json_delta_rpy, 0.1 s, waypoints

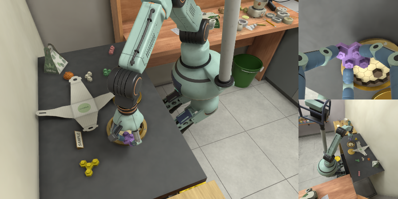R 385 419 82, 1 0 -100, 31 -95 0, 37, tips 0 -25 146, 23 13 146, -24 14 146. Base. Camera 445 844 706, -20 -67 -71, -96 29 0

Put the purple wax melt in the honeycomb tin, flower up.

{"arm": {"position": {"x": 10.0, "y": -70.9, "z": -10.0}, "rotation": {"roll": -0.6, "pitch": 0.3, "yaw": 12.7}, "grip": 0.16, "thumb": {"thumb_x": 0.0, "thumb_y": 9.5, "thumb_z": -3.2}, "index": {"index_x": -12.0, "index_y": -7.2, "index_z": -4.5}, "middle": {"middle_x": 12.2, "middle_y": -7.3, "middle_z": -4.5}}, "base": {"forward": -0.3, "left": 0.0, "turn_left": 0.0}}
